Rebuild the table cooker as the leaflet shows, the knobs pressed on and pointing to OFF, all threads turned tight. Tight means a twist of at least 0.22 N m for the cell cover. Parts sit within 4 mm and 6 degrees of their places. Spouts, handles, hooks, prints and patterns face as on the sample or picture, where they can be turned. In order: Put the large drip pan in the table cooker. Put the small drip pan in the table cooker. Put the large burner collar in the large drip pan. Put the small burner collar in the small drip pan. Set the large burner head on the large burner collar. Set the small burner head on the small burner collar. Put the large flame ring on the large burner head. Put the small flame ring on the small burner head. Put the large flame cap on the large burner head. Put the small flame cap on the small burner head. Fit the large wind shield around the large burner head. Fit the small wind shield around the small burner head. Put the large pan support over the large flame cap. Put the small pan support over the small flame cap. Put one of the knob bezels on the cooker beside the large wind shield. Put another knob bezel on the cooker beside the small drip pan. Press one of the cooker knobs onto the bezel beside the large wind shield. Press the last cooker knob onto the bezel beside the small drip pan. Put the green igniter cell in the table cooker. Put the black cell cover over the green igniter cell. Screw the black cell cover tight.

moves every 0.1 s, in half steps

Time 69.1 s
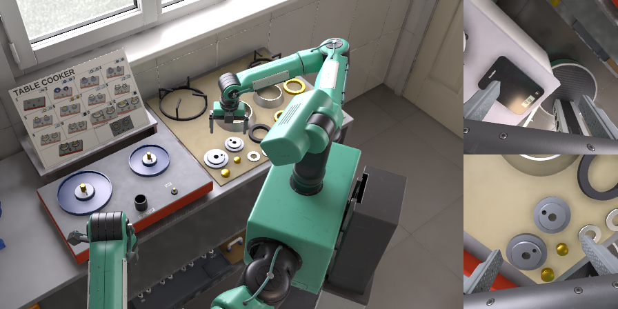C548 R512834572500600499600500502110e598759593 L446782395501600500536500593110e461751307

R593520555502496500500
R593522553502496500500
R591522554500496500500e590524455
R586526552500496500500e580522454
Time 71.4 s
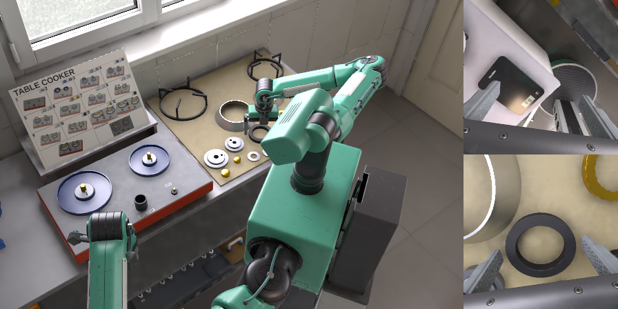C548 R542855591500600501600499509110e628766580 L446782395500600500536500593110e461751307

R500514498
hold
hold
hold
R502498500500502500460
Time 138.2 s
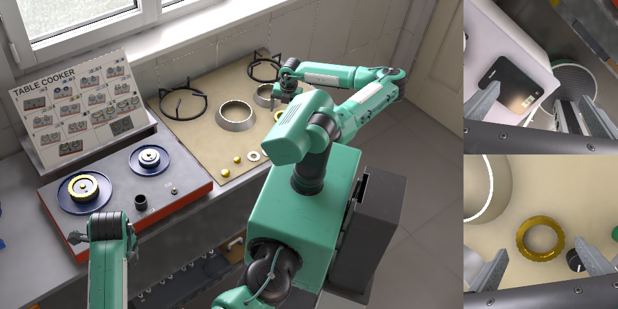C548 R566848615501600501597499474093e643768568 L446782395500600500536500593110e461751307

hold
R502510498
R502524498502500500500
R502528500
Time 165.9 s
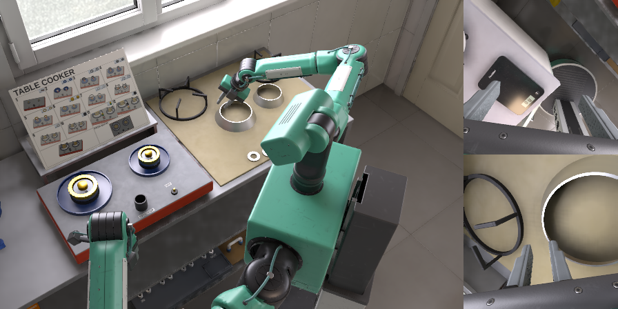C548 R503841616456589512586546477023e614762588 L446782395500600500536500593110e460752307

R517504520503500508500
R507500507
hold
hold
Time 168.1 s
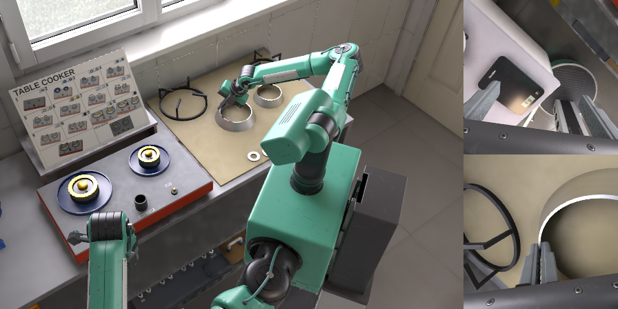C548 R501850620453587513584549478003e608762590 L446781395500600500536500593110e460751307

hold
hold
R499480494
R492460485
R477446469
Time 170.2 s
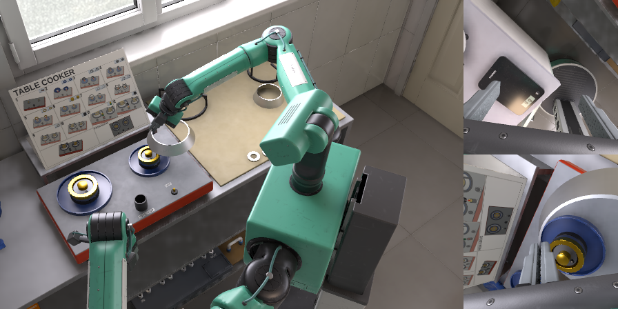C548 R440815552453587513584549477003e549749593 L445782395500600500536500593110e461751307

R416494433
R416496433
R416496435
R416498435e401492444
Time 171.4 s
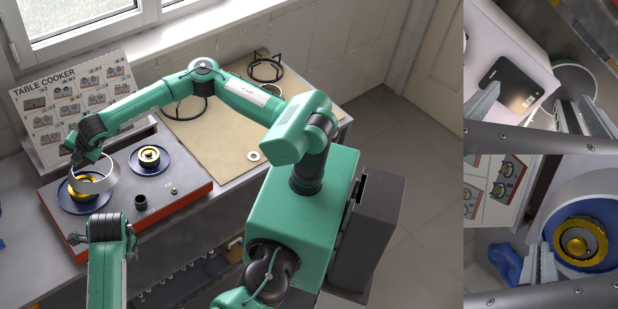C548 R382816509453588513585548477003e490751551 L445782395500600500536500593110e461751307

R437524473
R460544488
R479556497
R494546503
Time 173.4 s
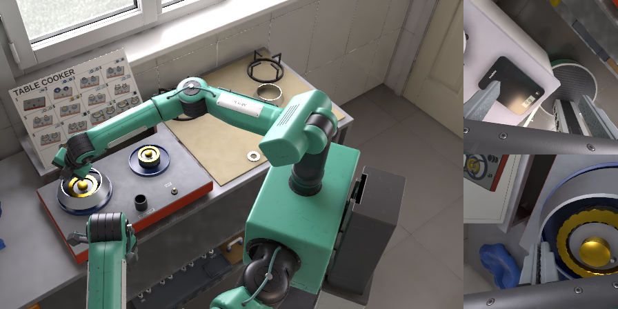C548 R374831506454587514585548478003e483761538 L445782395501600500536500593110e461751307

R502518500
R502510502
R502508502
R502508502
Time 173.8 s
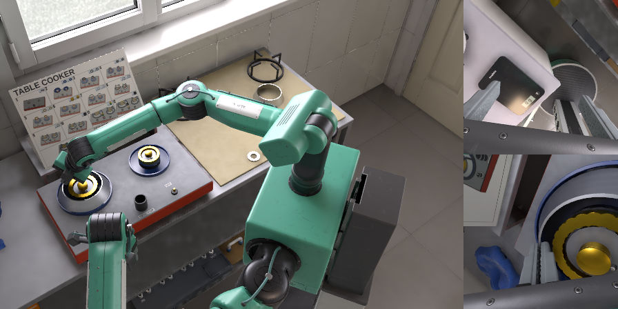C548 R374834506454588514585548478003e482763538 L445782395501600500536500593110e461751307

R502506502
R502504502500500502510
R502502502500500502505
R506502501
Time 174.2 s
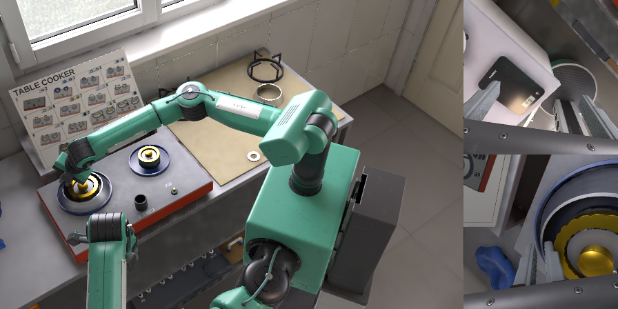C548 R373835506453587514584549478012e482764537 L446782395500600500536500593110e461751307

R506500501
R508496499
R510490499
R512482498
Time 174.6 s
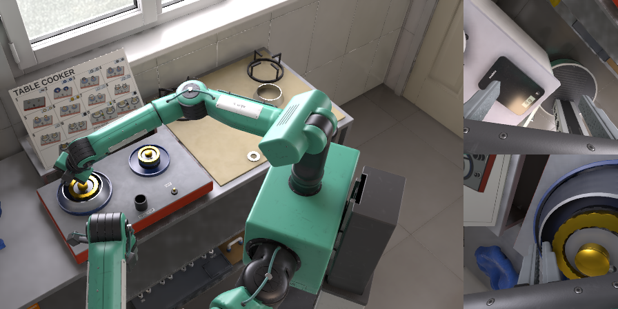C548 R374834506453587514584549478006e482763538 L445782395501600500536500593110e461751307

R512472498
R512466498
R510474499
hold
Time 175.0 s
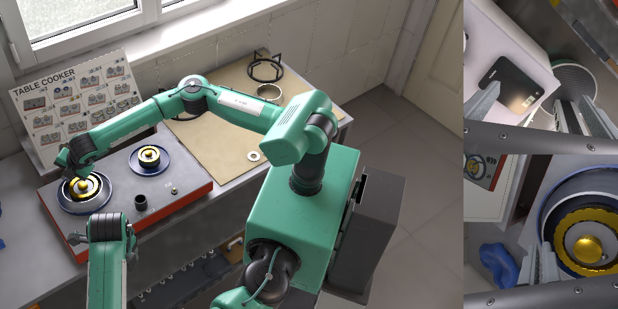C548 R376829505453587514584549478006e483760540 L446782395501600500536500593110e461751307

hold
hold
hold
R511482508
R525468519
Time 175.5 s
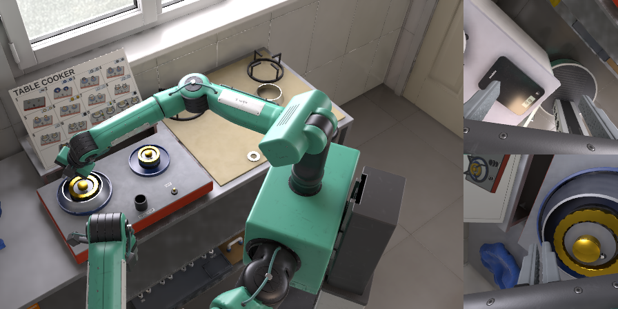C548 R377827506453587514584549478006e484759541 L445782395501600500536500593110e461751307

R547464534500500498500
R568474549499500496517
R582484561499500494500e554476577
R588494564497500492500e560478576
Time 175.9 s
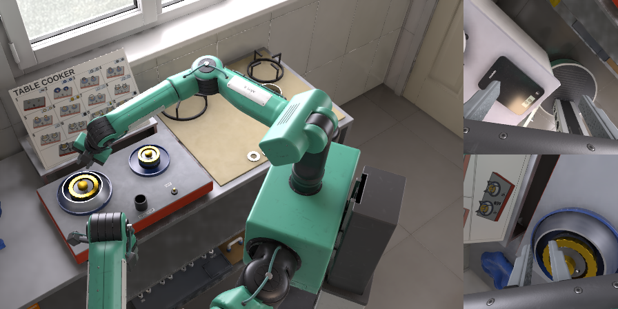C548 R392822517456589514586546478023e493753556 L446781395501600500536500593110e461751307

R592498565497500490500
R595500567496500488500
R593500567496500486500
R593500567496500486500
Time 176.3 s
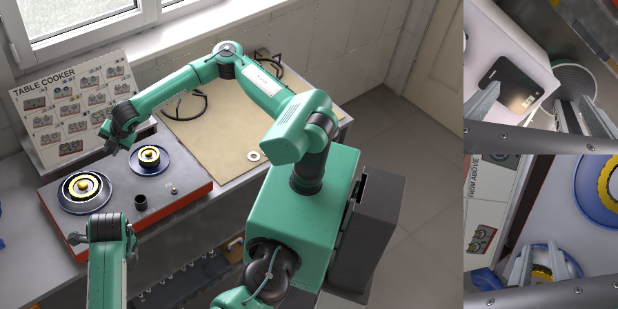C548 R409822530462592512589540477023e509750572 L446782395501600500536500593110e461751307

R592500565496502484500
R592500565496500484500
R592500565496500486500
R592500565496500486500e574496540
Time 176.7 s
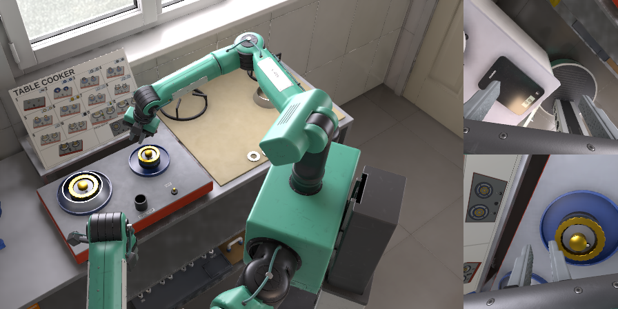C548 R431822547472596509593529475023e526750584 L446782395501600500536500593110e461751307

R590502566496500486500e576496536
R590506566496500486500
R590510566496500486500
R590512566496500486500
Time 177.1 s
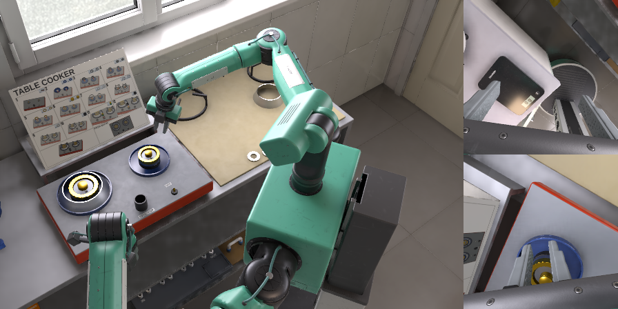C548 R451823561482598506595519475023e544750592 L446782395501600500536500593110e461751307

R590512564496502486500
R590512564496502486500
R590512564496500486500e574506511
R590514562496500486500e572502508
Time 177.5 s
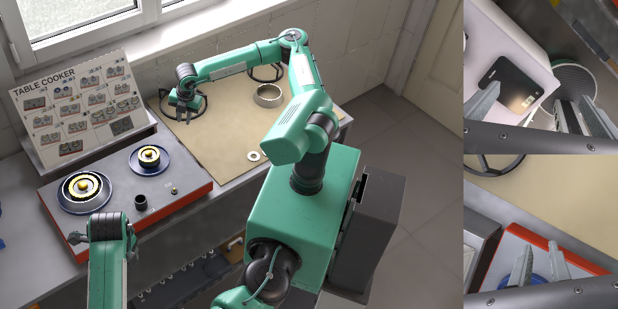C548 R470826576492600503596509474023e563753596 L446782395501600500536500593110e461751307

R588512562496500486500
R588512564498500486500
R590512564498500486500
R588512562496500486500
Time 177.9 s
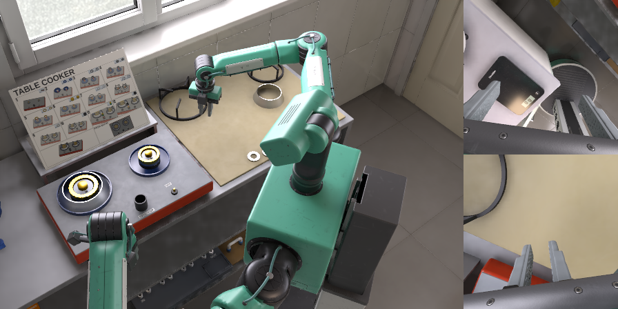C548 R490829591502600501597498474023e579755596 L446781395500600500536500593110e461751307

R588512562496500486500
R588512562496500486500
R588512564496500486500
R588512564498500486500
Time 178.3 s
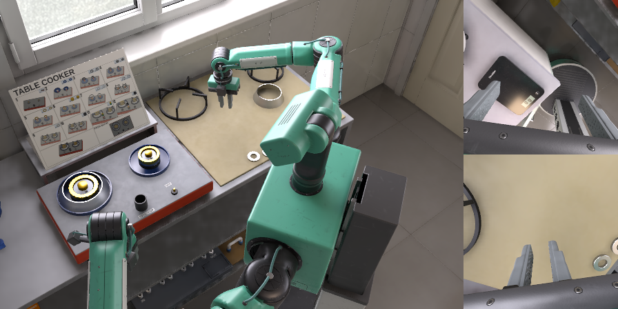C548 R509832605512599498596488474023e593759595 L446782395500600500536500593110e460751307

R588512562498500486500
R588512562496502488500
R588512562496502488500
R588512564498500486500
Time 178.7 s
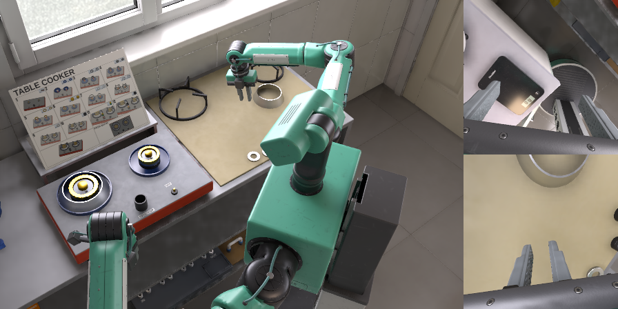C548 R528835620522598495594478474023e602761592 L446781395500600500536500593110e460751307

R588510564498500486500
R588510564496500486500
R588512562496500486500
R586512560498500488500
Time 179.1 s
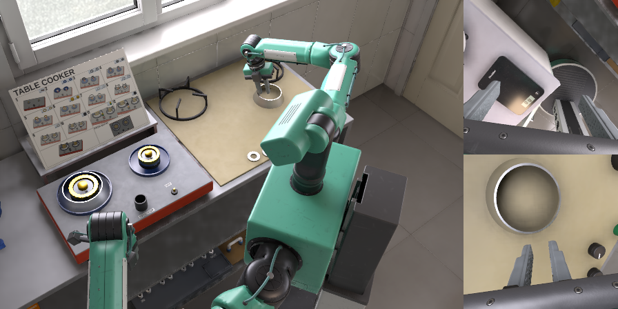C548 R548838634532595492591467475023e607761590 L446781395500600500536500593110e460751307

R579510555499500490500
R567506547499500490500
R547504532499500492500
R527500518499500494500
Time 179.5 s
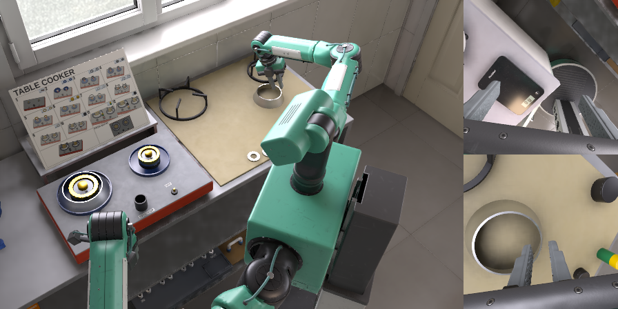C548 R561840644537592490589461475023e608762590 L446781395500600500536500593110e460751307

R511498508
hold
hold
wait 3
R497496494
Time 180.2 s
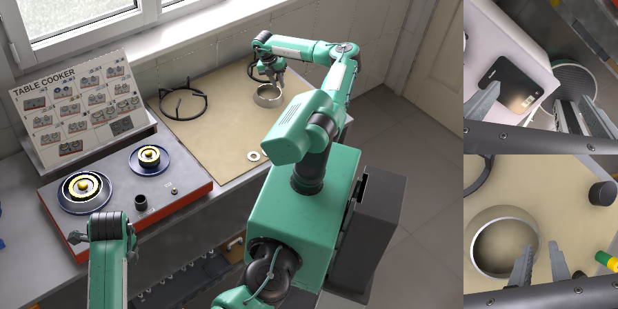C548 R561840645538592490588460475023e608762590 L446781395500600500536500593110e460751307

hold
hold
hold
R505510495
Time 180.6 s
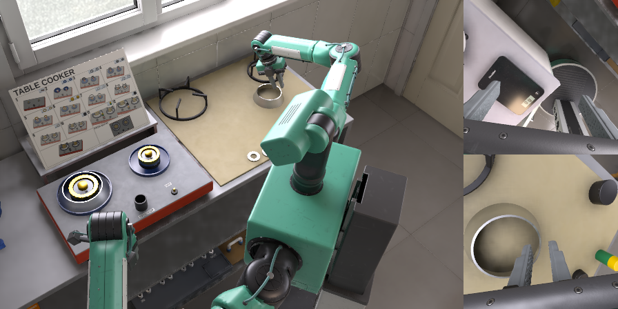C548 R561840644538592490588460475023e608762590 L446781395500600500536500593110e460751307

R509524495
R511528494
R511526494502498500500
R511522494
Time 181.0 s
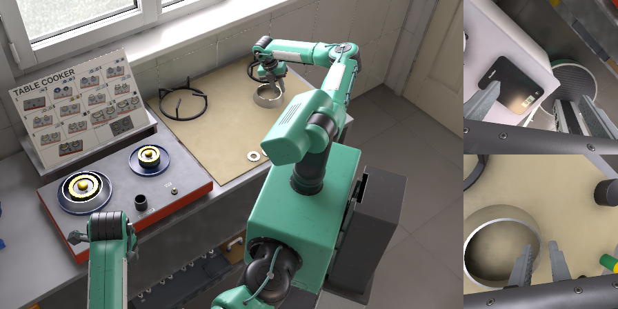C548 R563846643539592491588460476023e608762590 L446781395500600500536500593110e460751307

R507516495
R506510497
R504506497
R504502497
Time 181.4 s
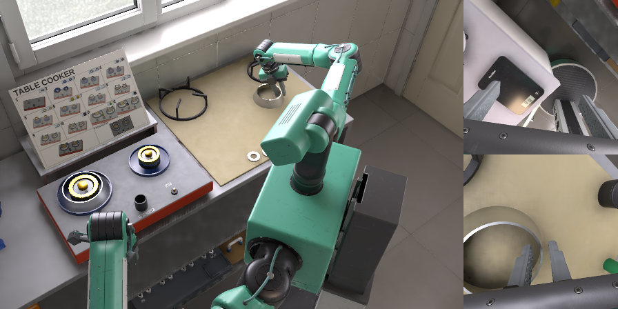C548 R564849643539592491589460476023e608762590 L446781395500600500536500593110e460751307

hold
hold
R500496498500500500477
hold
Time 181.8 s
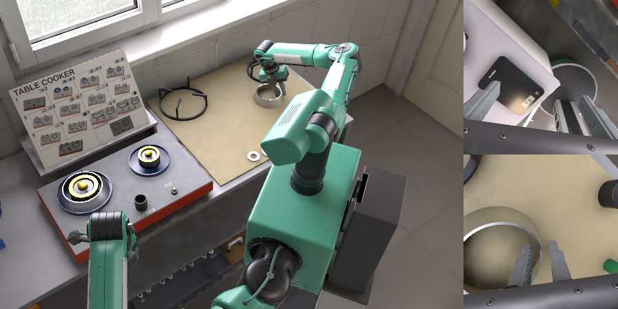C548 R564850643539592491589460476021e608762590 L446781395500600500536500593110e460751307

hold
R502498498
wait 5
R502500498
hold
hold
R499482492
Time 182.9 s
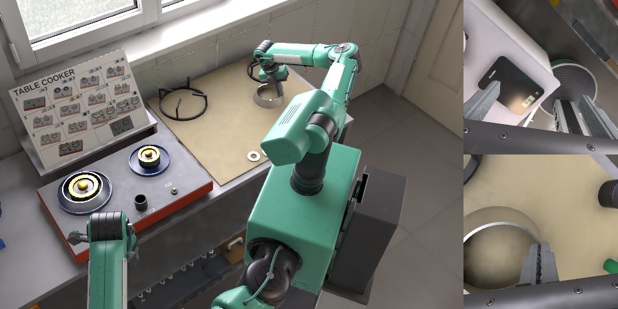C548 R564850643539592491589460476003e608762590 L446782395500600500536500593110e460751307

R492464487
R476454473
R461452455
R443458442
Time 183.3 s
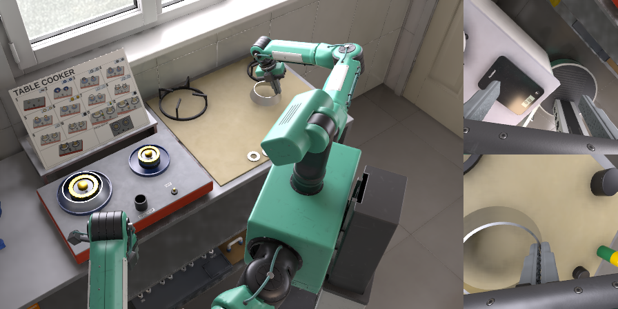C548 R559841637539592491589461476003e610761589 L446781395500600500536500593110e460751307

R431468431
R427474428
R427474428
R427474428
